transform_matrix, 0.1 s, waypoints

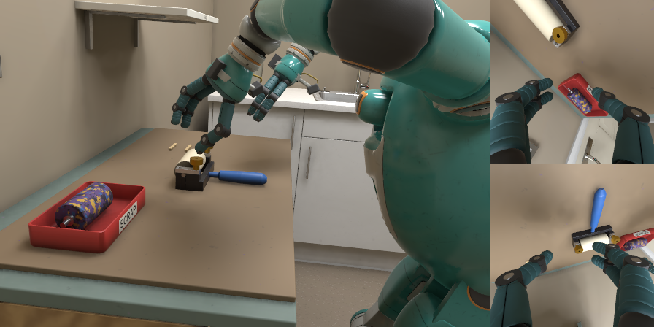R 405 -6 146, 48 27 -83, -12 96 25, 60, tips 0 -39 146, 12 38 147, -12 38 147. L 477 251 148, 53 2 -85, -67 62 -41, 59, tips 0 39 145, 12 -37 147, -12 -38 147. Base. Camera 254 934 309, 17 -94 -29, -98 -20 7
right matrix: -0.869 -0.115 0.482 0.405 0.022 0.962 0.271 -0.006 -0.495 0.246 -0.833 0.146; gripper: 0.060; thumb: 0.000 -0.039 0.146; index: 0.012 0.038 0.147; middle: -0.012 0.038 0.147
left matrix: -0.512 -0.673 0.534 0.477 -0.787 0.617 0.023 0.251 -0.345 -0.408 -0.845 0.148; gripper: 0.059; thumb: 0.000 0.039 0.145; index: 0.012 -0.037 0.147; middle: -0.012 -0.038 0.147
base: 0.000 0.000 0.000

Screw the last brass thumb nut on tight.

right matrix: -0.869 -0.115 0.482 0.405 0.023 0.963 0.270 -0.006 -0.495 0.245 -0.834 0.146; index: 0.012 0.039 0.147
left matrix: -0.511 -0.673 0.534 0.477 -0.786 0.617 0.026 0.252 -0.347 -0.407 -0.845 0.147; gripper: 0.060; index: 0.012 -0.038 0.147
base: 0.001 0.000 0.000
